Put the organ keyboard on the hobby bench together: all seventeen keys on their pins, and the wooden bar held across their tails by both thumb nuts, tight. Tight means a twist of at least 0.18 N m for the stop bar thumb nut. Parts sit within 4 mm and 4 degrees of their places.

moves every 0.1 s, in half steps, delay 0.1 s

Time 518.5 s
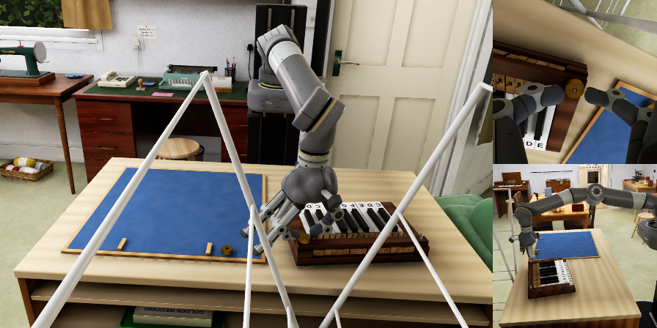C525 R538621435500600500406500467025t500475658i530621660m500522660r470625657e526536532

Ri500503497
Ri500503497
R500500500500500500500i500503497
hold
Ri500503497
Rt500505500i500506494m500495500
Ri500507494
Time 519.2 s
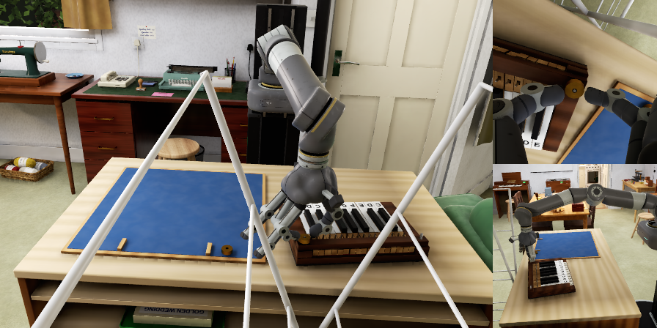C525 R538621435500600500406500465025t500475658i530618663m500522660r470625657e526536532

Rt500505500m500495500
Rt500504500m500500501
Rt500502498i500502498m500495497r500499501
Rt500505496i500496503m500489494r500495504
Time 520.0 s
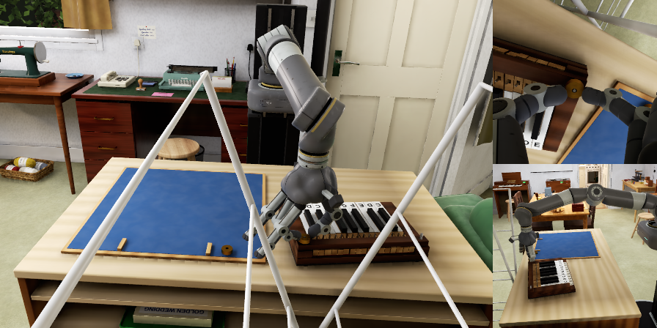C525 R538621435500600500406500465018t500478658i530615665m500519660r470618663e526536531

R500502500500506500500i500494504r500493505
R500502500500518500500i500493504r500492505
R500502500500540500500r500492505
R500502500500568500500i500495503
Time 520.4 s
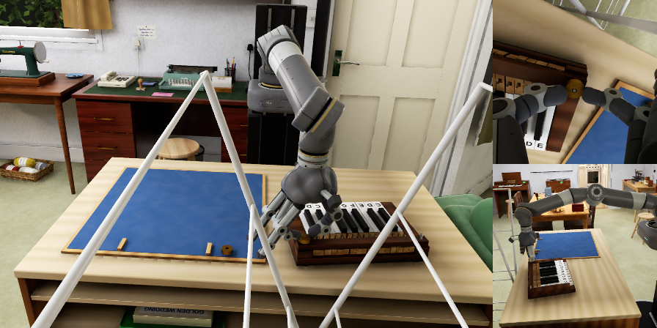C525 R538621435500600500404500472018t500478658i530607670m500519660r470609669e526536531

R500502500500586500500i500495503r500495503
R500502500500592500500e500500500
R500502500500594500500
R499502502500596500500
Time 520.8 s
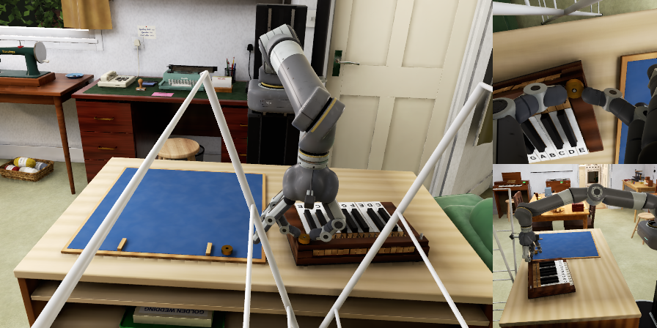C525 R538621435500600500405500531018t500478658i530601674m500519660r470602674e526536532

R499502502500594500500
R499502502500592500500
R499502502500578500500
R499502502500550500500
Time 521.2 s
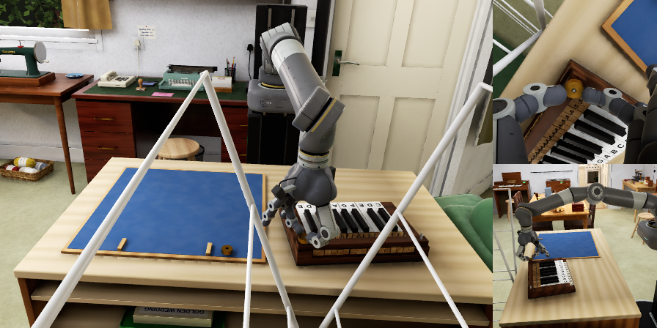C525 R538621435500600499450500586018t500478658i530600675m500518660r470601674e528534532

R499502502502526501500
hold
hold
Rt500507496m500489494r500499500
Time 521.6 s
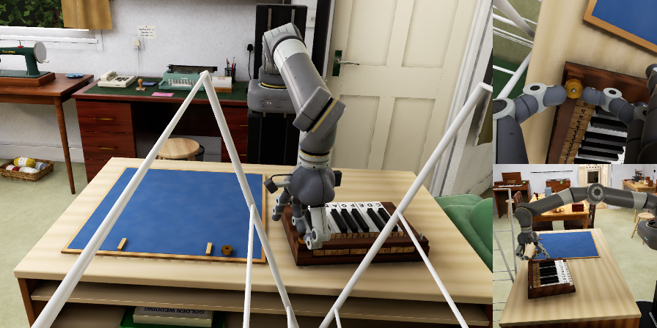C525 R539621435500600500473500596018t500477658i530600675m500518660r470601674e529535532

Rt500503499m500496498
R499500502500500500500t500499500m500501500r500501500
Rt500498500m500502500r500501500
Rt500496500m500504500
hold
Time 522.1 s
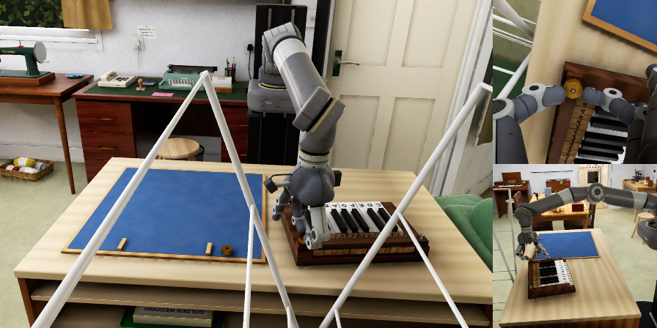C525 R538621435500600500473500596020t500476658i530600675m500519660r470601674e529534532

Rt500499500i500509494m500503500r500509495
Ri500514491r500512492
Ri500519487r500511493
Rt500501500i500515489r500514489
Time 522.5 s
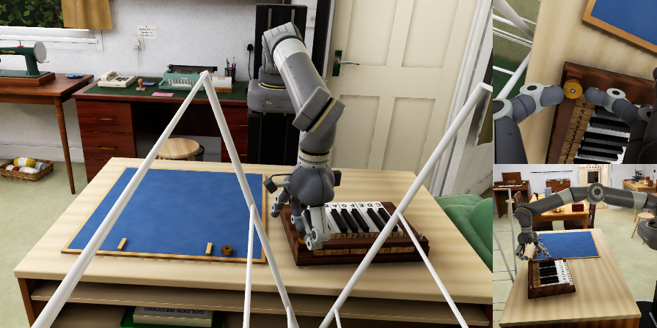C525 R538621435500600500473500596025t500474658i530610668m500523660r470609670e529534532

R500500500500498500500i500510492
R500500500500488500500i500506495
R500500500500472500500e490506498
R498500499500446500500i500502498r500505496
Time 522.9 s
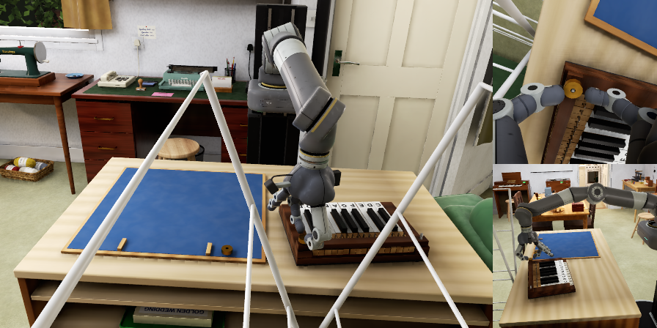C525 R538621435500600500466500594025t500475658i530624658m500523660r470621661e529534532

R496500498501422498500
R500498500501410498500
R500500500500406500500
R500500500500406500500
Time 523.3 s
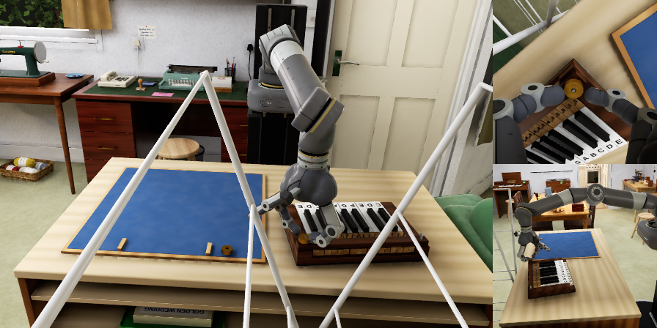C525 R538621435500600500419500558025t500475658i530624657m500523660r470625657e527536531

R501500498500406500500
R501500498500406500500
R500500500500414500500
R500500500500438500500
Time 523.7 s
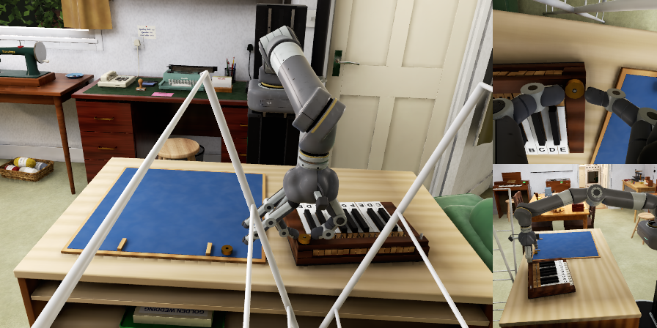C525 R538621435500600500401500490025t500475658i530625657m500523660r470625657e527537531

R500498500500462500500
R500500500500482500500
R500500500
hold
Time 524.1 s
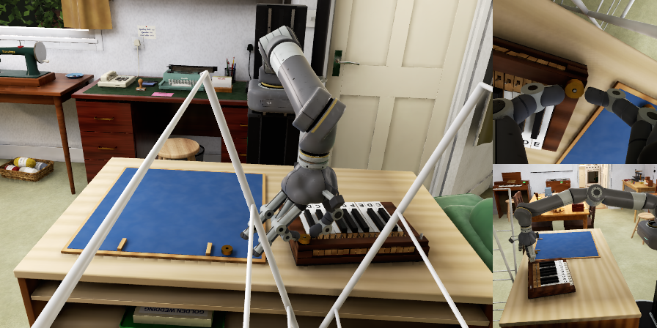C525 R538621435500600500407500464025t500475658i530625657m500523660r470625657e527537531

hold
Rt500505500m500495500
hold
Rt500505500m500495500
R500500500499504497500t500499500m500498500
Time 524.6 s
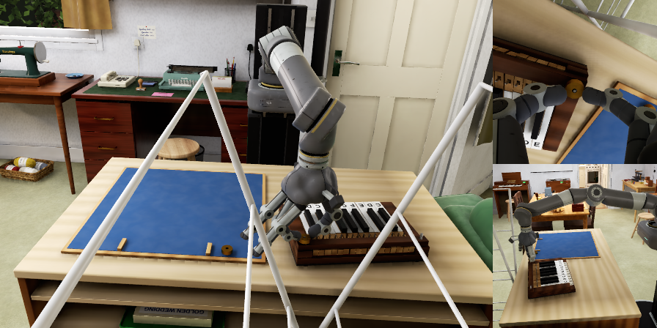C525 R538621435500600500406500465018t500478658i530625657m500520661r470625657e527537531

R500502500501512498500t500502498i500498502m500494497r500498502
R500502500500526500500t500505496i500493506m500489494r500494505e496504500
R502502501500554500500t500509495i500493506m500486492r500493506
R501500503500580500500t500508495i500492506r500493506
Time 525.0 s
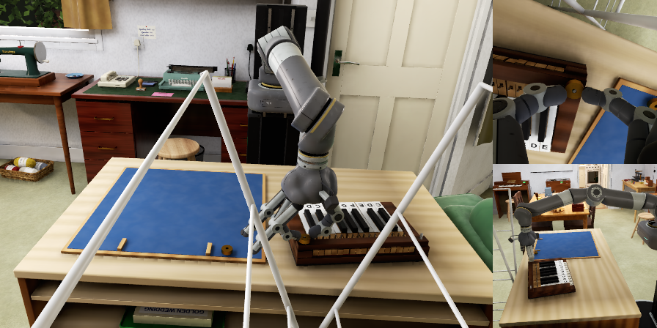C525 R538621434500600500402500481018t500478658i530621660m500519660r470621660e526537531

R501500503500590500500t500509495i500492506m500485492r500492506
R501500503500594500500i500492506r500492506
R501500503500594500500i500492505r500492506
R501500503500594500500i500492505r500492505e498496499
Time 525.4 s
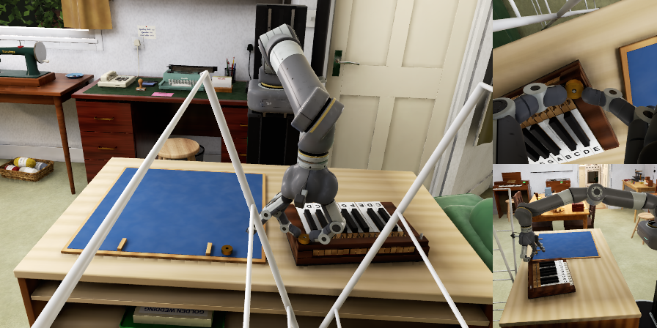C525 R538621435500600500413501548018t500478658i530611667m500519660r470612667e527536532

R501500503500592500500i500492505r500494504
R501500503500586500500i500492505r500497502
R501500503502564501500i500492504r500497502
R499500502502538501500r500498501
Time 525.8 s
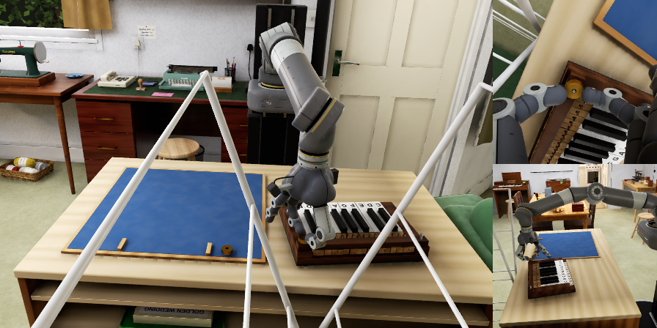C525 R538621435500600499462501592018t500478658i530602673m500518660r470606671e527534532

R499500502500518500500
Ri500496501
Rt500510495i500497501r500498501
hold
Rt500507496m500489494
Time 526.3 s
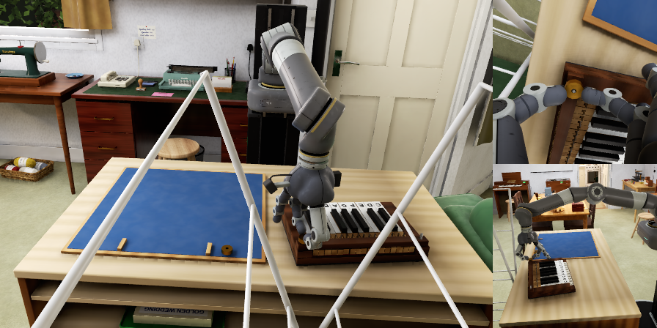C525 R538621435500600500474500596018t500478658i530595676m500518660r470603673e528535532

Rt500503499m500496498r500501500
Rt500499500i500501500m500501500
Rt500498500m500502500r500501499
Rt500496500m500504500r500500499
Rr500503498
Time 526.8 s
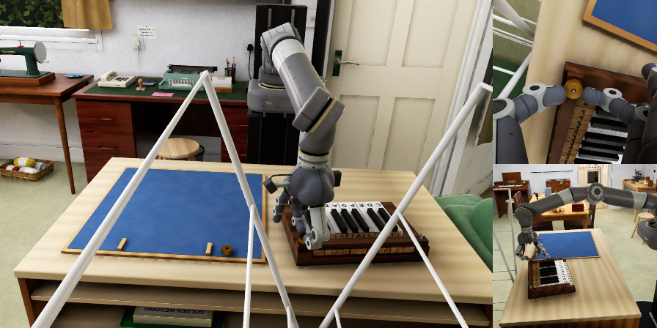C525 R538621435500600500473500596019t500477658i530596676m500519660r470604673e528535532

Rt500499500i500511494m500503500r500508495
Ri500517491r500516489
Ri500522486
Ri500516489r500518486
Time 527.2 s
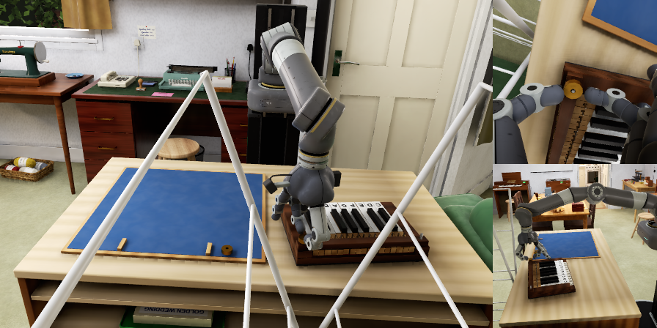C525 R538621435500600500473500596025t500474658i530605671m500523660r470606672e528535532

R500498500500498500500i500512491
R500498500500488500500i500507494r500510492
R500500500500472500500r500508493
R500500500500446500500i500502498r500505496
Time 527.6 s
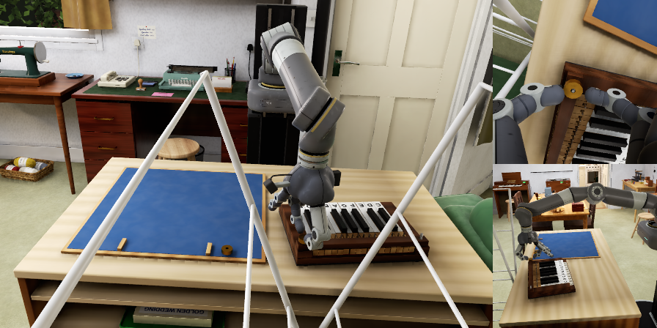C525 R538621435500600500469500595025t500475658i530623659m500523660r470620661e528534532

R500500500500422500500i500505496
R498500499500410500500
R498500499500406500500i500503497
R500500500500406500500
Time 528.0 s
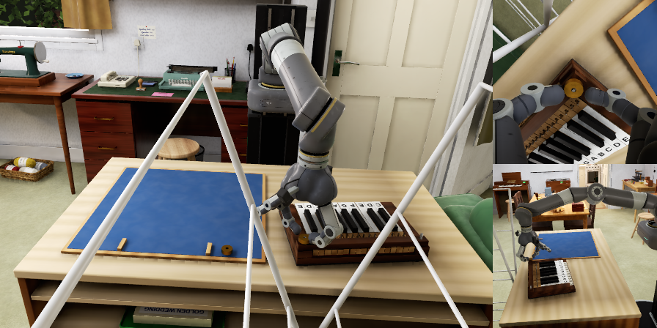C525 R538621435500600500424500565025t500475658i530624657m500523660r470624657e527535532

R501498498500406500500e490510498
R501498498500406500500
R498500499500414500500
R500502500500438500500
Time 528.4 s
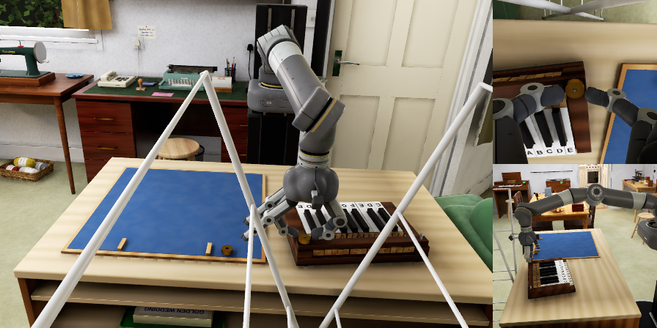C525 R538621434500600500400500498025t500475658i530625657m500523660r470625657e526536531

R500500500500462500500
R500500500
R500500500500496500500
hold
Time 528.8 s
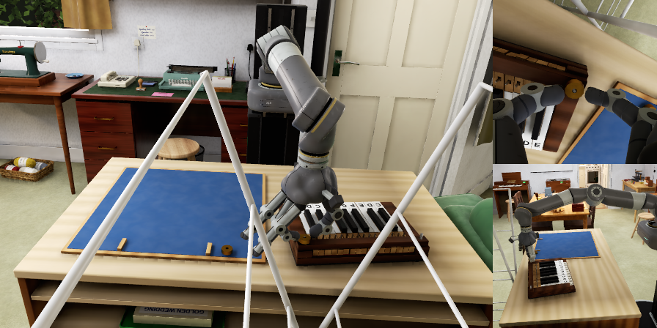C525 R538621434500600500406500465025t500475658i530625657m500523660r470625657e525537531

hold
R499500502t500505500m500495500
hold
Rt500505500m500495500
